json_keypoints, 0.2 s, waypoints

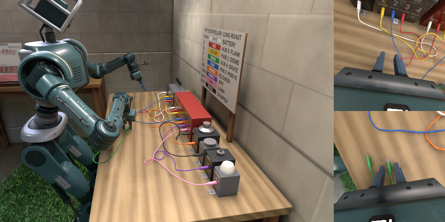R 330 -11 20, 9 40 -91, 97 -23 0, 26. L 450 307 131, 41 -1 -91, -1 -100 1, 26. Base. Camera 344 -1102 579, 17 90 -40, 98 -18 1
{"right": {"points": [319.3, -59.5, 129.1, 307.9, -5.7, 19.9, 353.0, -16.2, 19.9]}, "left": {"points": [400.5, 308.2, 240.5, 449.6, 284.3, 131.3, 450.1, 329.9, 131.0]}, "base": [0.0, 0.0, 0.000]}

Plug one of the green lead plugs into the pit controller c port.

{"right": {"points": [319.2, -59.7, 124.7, 308.0, -5.8, 15.6, 353.1, -16.2, 15.6]}, "left": {"points": [400.5, 308.2, 240.6, 449.6, 284.2, 131.3, 450.1, 329.8, 131.1]}}
